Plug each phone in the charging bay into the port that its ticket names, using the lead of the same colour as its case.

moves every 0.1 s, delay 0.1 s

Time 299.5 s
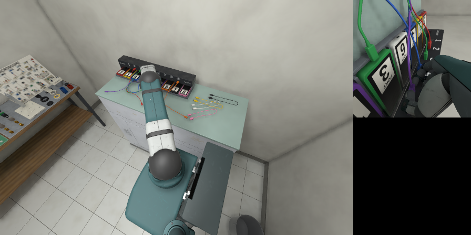C555 R449677487540567562415502553002t518536605i519563608m506544566e472596366 E434555

R504500506
R504500506
R505500506m500501499
hold
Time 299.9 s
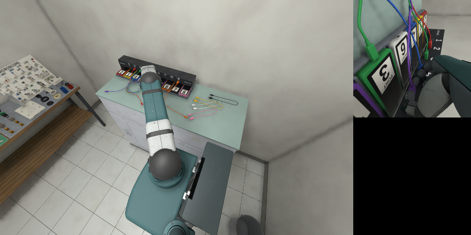C555 R450677488540567562415502553002t519536605i519563607m506544564e472597367 E434555

R505500506500501501500
hold
hold
R503500503
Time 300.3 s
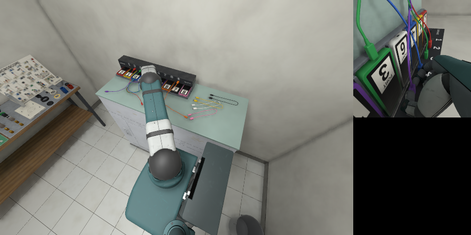C555 R450677488540567562416502553003t519536605i519563607m506545563e472597367 E434555

R501500500500500500500t501514493i502486493
Rt500505498i500495498
Rt500499500i499501500
Rt500496500i499503500
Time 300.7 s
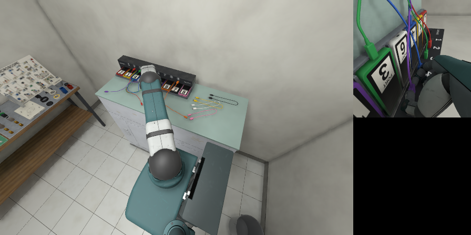C555 R449677487540567562415502553003t519536605i520563608m506545563e472596366 E434555

hold
R500499500
hold
Rt500498500m500500501
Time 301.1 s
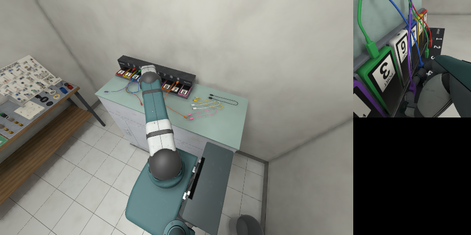C555 R449677487540567562415502553008t519533605i519566608m506545563e471596366 E434555

Rt499497501i499500500m500499505
R498495496t499497501m500498507
R497490492500499500500t499497501i499500500m500499507
R495483488i499500500m500500506
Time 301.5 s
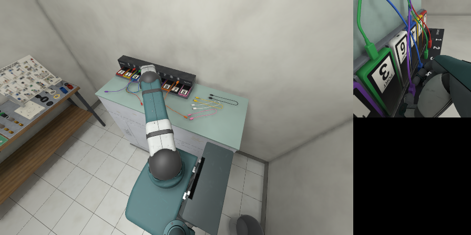C555 R449676486540567562415501553010t518530606i518566607m506543569e471593365 E434555

R495480484500499500500
R499481478499501502500
R506485470497503505500
R516494460494508508500
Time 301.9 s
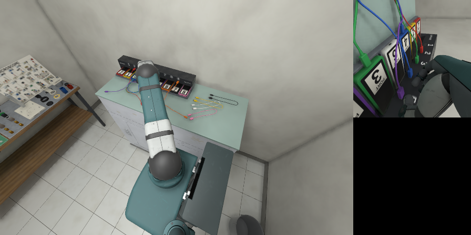C555 R448668478539569562415500553011t518528606i517566607m506543574e472579360 E434555

R526503453491512511500
R531508450490514512500m500500501
R532509449490515513500
R532509448490516513500
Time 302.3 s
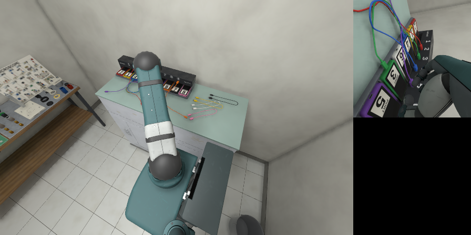C555 R458670458535581547426494567011t518528606i517566607m506543574e476564352 E434555

R532509448491516512500
R533510449491517512500
R533510449491518512500
R533510449491518512500
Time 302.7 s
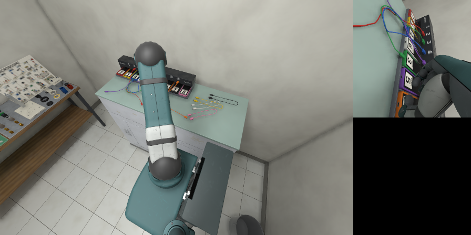C555 R470674435528591529445491583011t518528606i517566607m506543574e482554345 E434555

R532509448492519512500
R533509448492520512500
R533510448492521512500
R533510448493521511500
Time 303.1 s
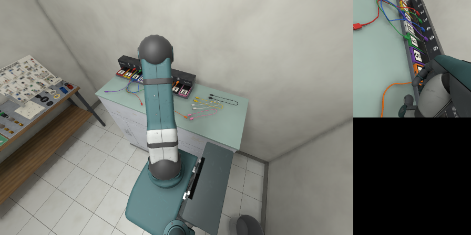C555 R482678412517598512472493596011t518528606i517566607m506543574e488548339 E434555

R532509450493521511500
R527508458494519509500
R520506470496514506500
R512503485498508503500
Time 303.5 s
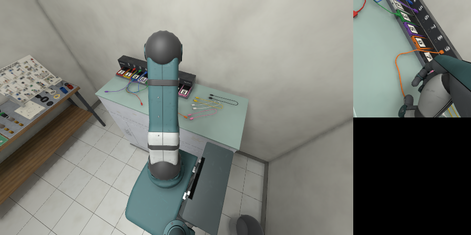C555 R493681393504600502500498600011t518528606i517566607m506543574e493545335 E434555

R506501495
hold
hold
hold
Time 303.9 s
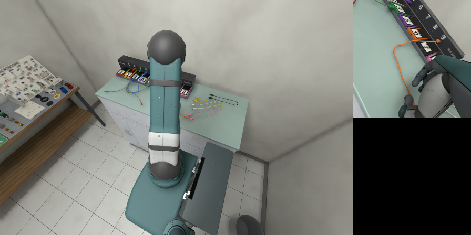C555 R495681390502600500505500600011t518528606i517566607m506543574e494545335 E434555

hold
B502500500
B507500500
B514500500
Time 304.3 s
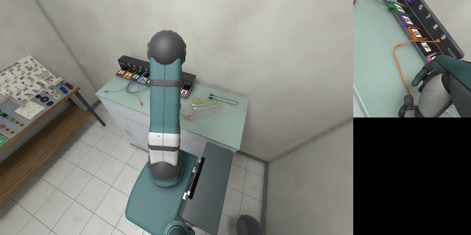C555 R495681390502600500505500600011t518528606i517566607m506543574e494545335 E434555

B521500500
B528500499
B536500499
B543500499
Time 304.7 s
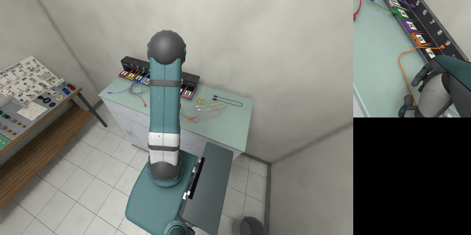C555 R495681390502600500505500600011t518528606i517566607m506543574e494545335 E434555

B549500500
B554500500
B558500499
B563500499
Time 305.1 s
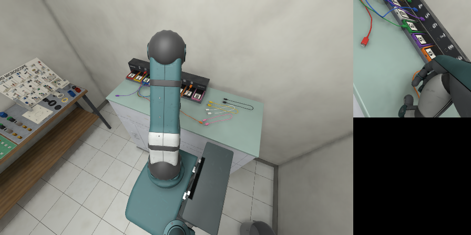C555 R495681390502600500505500600011t518528606i517566607m506543574e494545335 E434555

B567500499
B570500499
B572500499
B573500499
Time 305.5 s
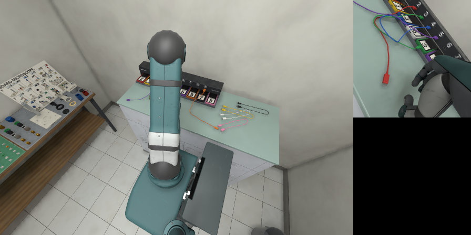C555 R495682390502600500505500600011t518528606i517566607m506543574e494545335 E434555

B574500499
B574500499
B573500499
B570500499
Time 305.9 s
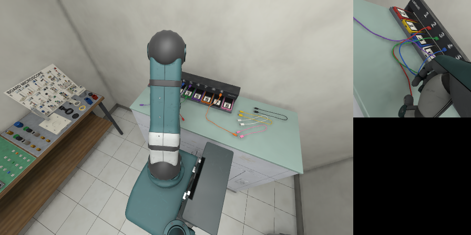C555 R495682390502600500505500600011t518528606i517566607m506543574e495545335 E434555

B568500499
B565500499
B561500499
B556500500
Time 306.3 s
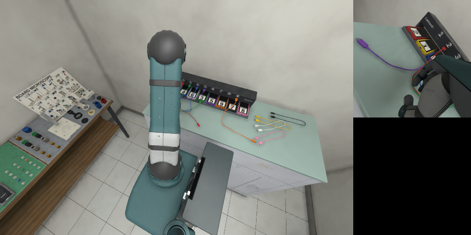C555 R495682390503600500505500600011t518528606i517566607m506543574e495545334 E434555

B550500500
B545500500
B539500499
B532500499
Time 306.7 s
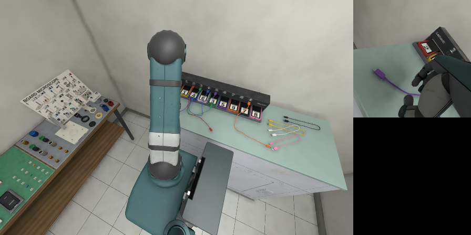C555 R495682390502600500505500600011t518528606i517566607m506543574e494545335 E434555

B525500500
R501500499 B518500500
B510500500
hold
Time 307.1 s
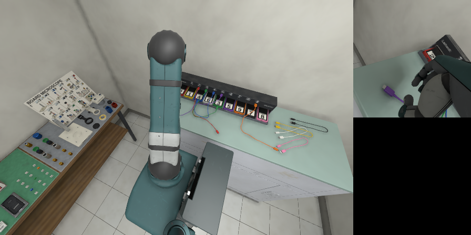C555 R495682390503600500505500600011t518528606i517566607m506543574e495545334 E434555

hold
hold
hold
hold
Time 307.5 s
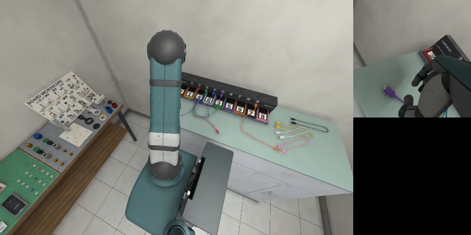C555 R495682390502600500505500600011t518528606i517566607m506543574e494545335 E434555

hold
hold
R497509501500499500500
R493518503500498500500
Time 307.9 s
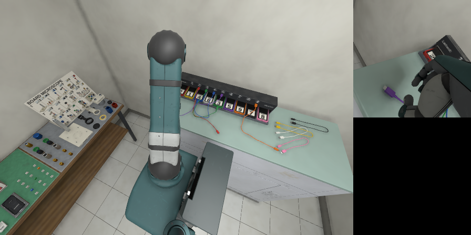C555 R494683390502600500504500600011t518528606i517566607m506543574e494546336 E434555

R492523505500498500500
R493524504500498500500
R496521501
R498516501500499500500
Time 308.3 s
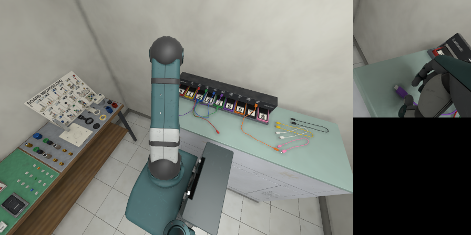C555 R492693391503600500501500600011t518528606i517566607m506543574e493553345 E434555

R499512500
R500509500t500505500i500495500
R500505500
hold
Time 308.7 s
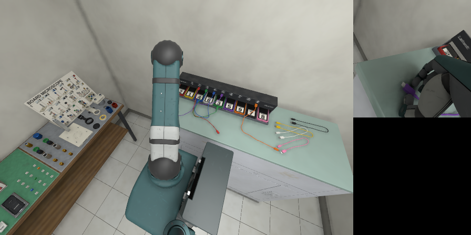C555 R492696392503600500501500600006t517531606i518562607m506543574e493557348 E434555

Rt500500499i500499500m500500499
Rt501503498i501497498m500500497
Rt501506497i501494497
R500501499500502501500t501507498i501493498m500500497
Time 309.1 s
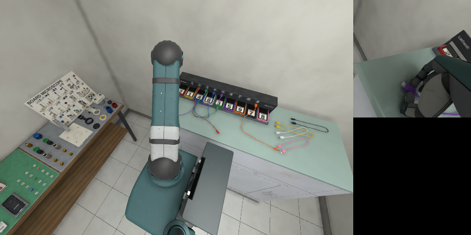C555 R492697391503600500501500600002t518535605i519559605m507543572e493557348 E434555

R501500499501511507500m500500497
R501501499502520514500t500506498m500500497
R501501499503525518500i501494498m500500497
R501501499504525518500t500504498i501495498m500500497
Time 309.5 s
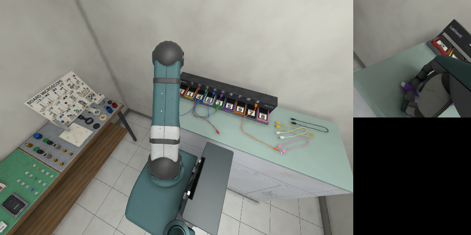C555 R491696392486599504525499597001t518535605i518559607m507543568e494558349 E434555

R501502498506524518500t500502499i500497499m500500497
R501502498508522517500t500501500m500500497
R501502498509520516500t500500501i500499500m500501498
R500502498510518516500m500501501
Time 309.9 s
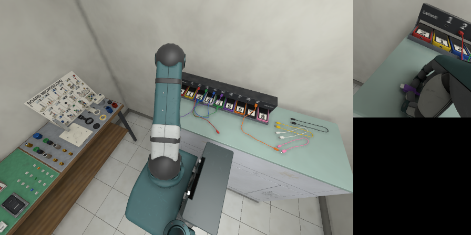C555 R491696392466591522554500584002t518535605i518559607m507544565e496561352 E434555

R500502499512516515500t500499500m500500503
R500503499513514515500t500499500m500500504
R500503499513513514500m500500504
R500502499512511513500t500499501i500500501
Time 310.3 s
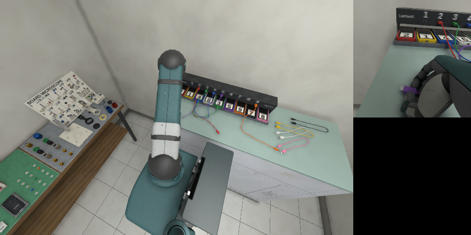C555 R490696392455576546571500570002t518534605i518559607m507544569e496570358 E434555

R500502500508506508500m500500502
Rm500500502
hold
Rm500500502
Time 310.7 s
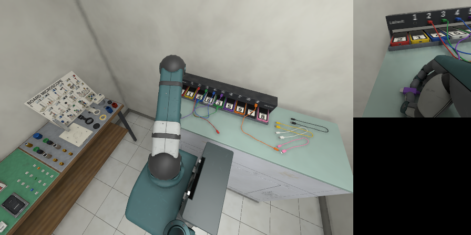C555 R490696393452570554575500566003t518533606i518559607m507544571e497575360 E434555

hold
R499502500
Rt500502500i500499500
R499503500t500509496i501493496m500500499
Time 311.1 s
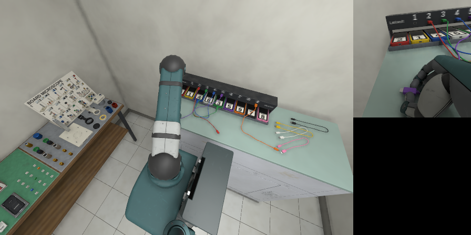C555 R490696392452570554575500566003t518534606i519559607m507543572e497575360 E434555

Rt501516492i502486492m500500497
Rt502520488i504482488
R499501500m500500497
R499497500t502520488i499483489m500500497
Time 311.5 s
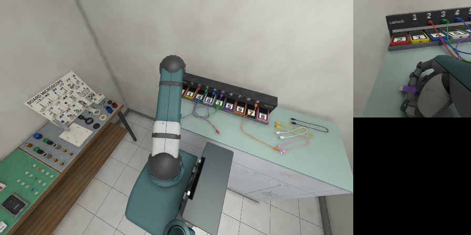C555 R490696392452570554575500566001t518536606i520559607m507544569e497575360 E434555

R500491501i503481488m500500497
R500484501m500500497
R500480500
R500479500m500500497
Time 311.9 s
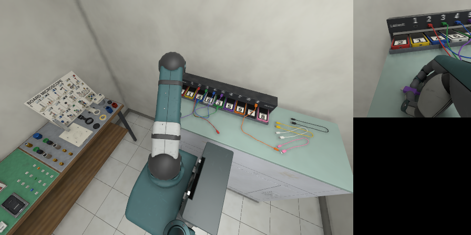C555 R490690393452570554575500566001t518535607i518558608m507544565e496568357 E434555

R500481500
R500488500
Rm500501499
hold
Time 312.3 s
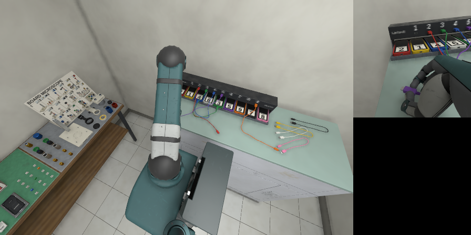C555 R490685392452570554575500566001t518535607i518558608m507544563e496563353 E434555

hold
hold
hold
hold
R512495504500503500500
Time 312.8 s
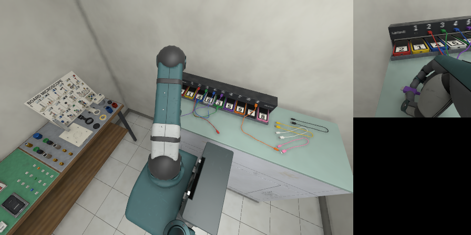C555 R490685392452570554575500566001t518535607i518558608m507545563e496563353 E434555

R525490508500507500500
R538484510500510500500
R545482510500511500500
R549480505500512500500
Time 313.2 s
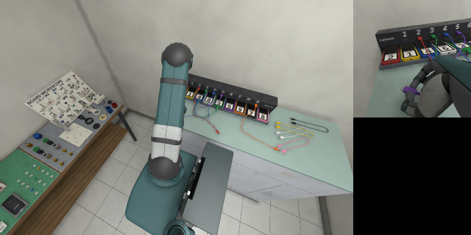C555 R504679397459569559582500557001t518535607i518558608m507545563e503557347 E434555

R551479500500513500500
R552478495500513500500
R552478493500512499500
R551479493500512499500
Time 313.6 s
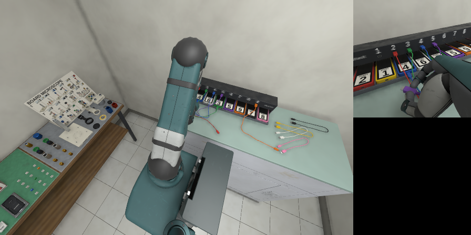C555 R526670396470569566591500541001t518535607i518558608m507545563e511549336 E434555

R551479495500512500500
R552478496500512500500
R550479497500510500500
R542483499500508499500
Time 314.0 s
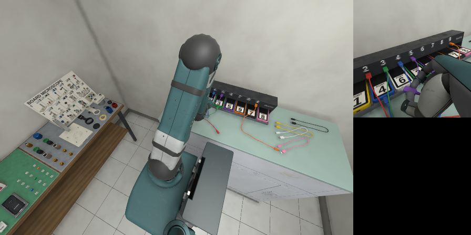C555 R547661395481569570597501526001t518535607i518558608m507545563e515543325 E434555

R531488499500506499500
R518494499
R507498499
hold
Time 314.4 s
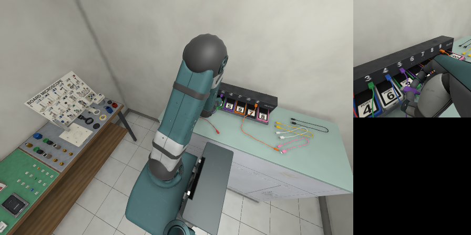C555 R555658395485569571598500520001t518535607i518558608m507545563e516542323 E434555

hold
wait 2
B503500500
B513500500
B527500500
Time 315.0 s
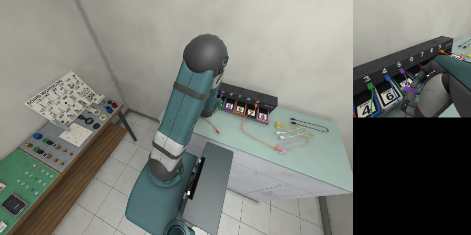C555 R555658395485569571598500520001t518535607i518558608m507545563e515542323 E434555

B540500499
B550500499
B558500499
B562500499
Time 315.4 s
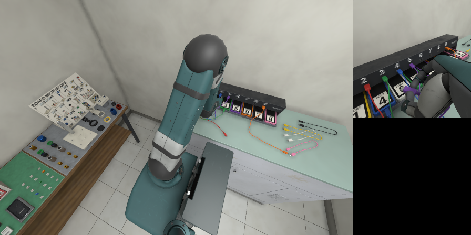C555 R555658395485569571598500520001t518535607i518558608m507545563e513542324 E434555

B563500499
B560500499
B553500499
B543500499
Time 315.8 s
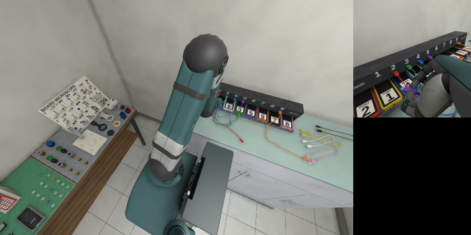C555 R555658394486569571598500520001t518535607i518558608m507545563e515542323 E434555

B531500500
B517500500
R502500499500500501500 B506500497
R502500499 B502500486
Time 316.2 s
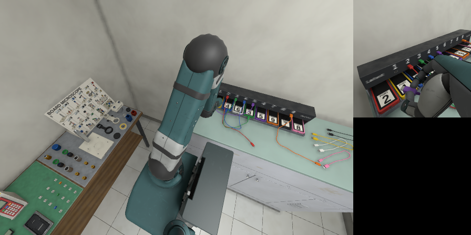C555 R556658394486569571598500520001t518535607i518558608m507545563e518542322 E434555

B504500471
R499500501 B507500457
B509499445
B511499435
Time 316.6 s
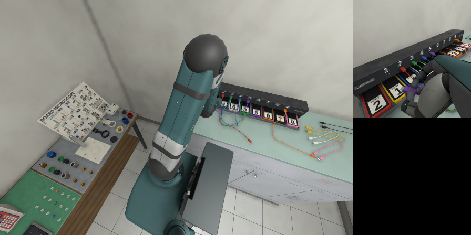C555 R555658395485569571598500520001t518535607i518558608m507545563e517542322 E434555

R502500499500500500500 B512499428
B513499425
B513499426
B512499430
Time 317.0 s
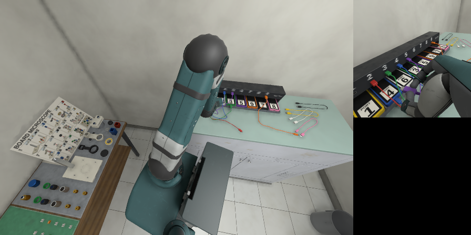C555 R556658394486569571598500520001t518535607i518558608m507545563e517542322 E434555

B510499438
B509499448
B507499460
R499499500 B504500474
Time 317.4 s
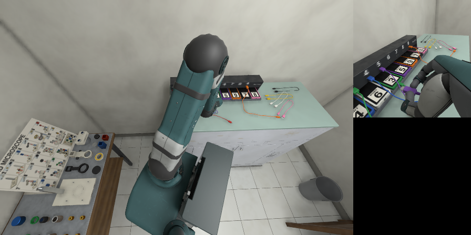C555 R555658395486569571598500520001t518535607i518558608m507545563e517542322 E434555

hold
R500500500
hold
hold
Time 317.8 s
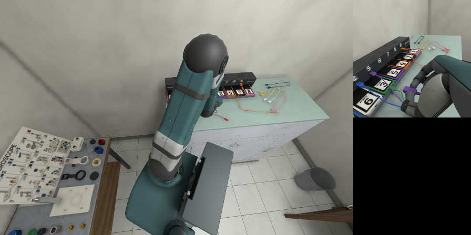C555 R555658395485569571598500520001t518535607i518558608m507545563e516542322 E434555

hold
hold
hold
R509507505
R518514511500501499500
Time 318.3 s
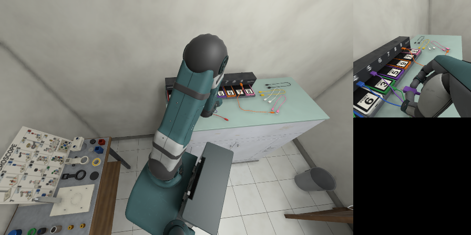C555 R555658395485569571598500520001t518535607i518558608m507545563e518543324 E434555

R528521517499502498500
R534525520499502498500
R536526520499502498500
R537526520499502498500
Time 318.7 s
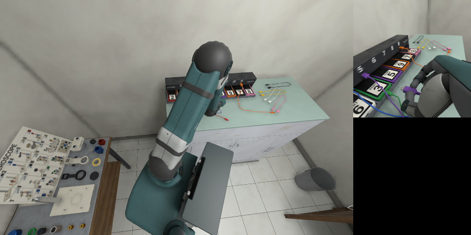C555 R567667402489570570598498518001t518535607i518558608m507545563e527553332 E434555

R537527520499502498500
R537527520500502497500
R537526520
R534525519499501498500
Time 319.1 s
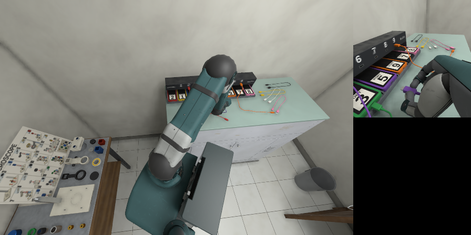C555 R583679412492571570599495516001t518535607i518558608m507545563e536567340 E434555

R525522518499500498500
R515518518
R507514518500499499500
R502511516500498500500
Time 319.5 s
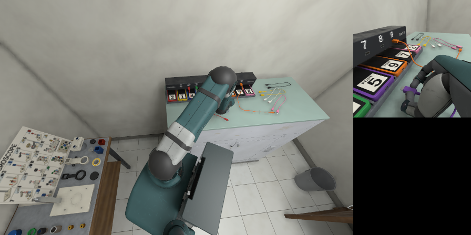C555 R591688420493572569598494516001t518535607i518558608m507545563e540578344 E434555

R500508513
R499505509
R499503505
hold
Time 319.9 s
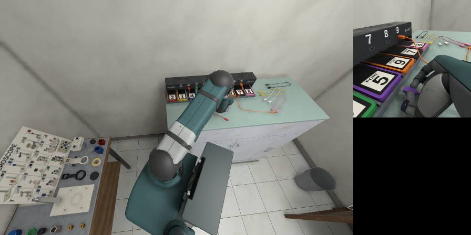C555 R591691425492572569598494518001t518535607i518558608m507545563e540582346 E434555

R500500500500500499500
hold
R500500499500500500500
R500500500
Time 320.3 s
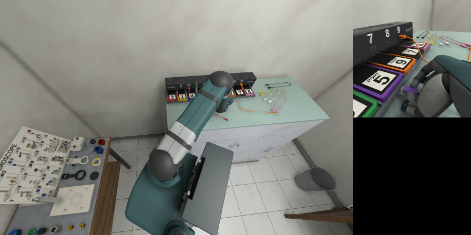C555 R591691425492572569598493518001t518535607i518558608m507545563e540582346 E434555

R499499503
R498500506500500501500
R498500506
R499500505
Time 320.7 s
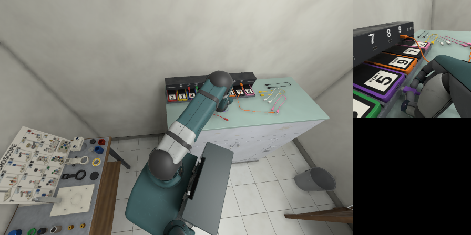C555 R591691427491572569598495519001t518535607i518558608m507545563e539582347 E434555

R500500504500499500500
R500500504
R500500504
R500500504
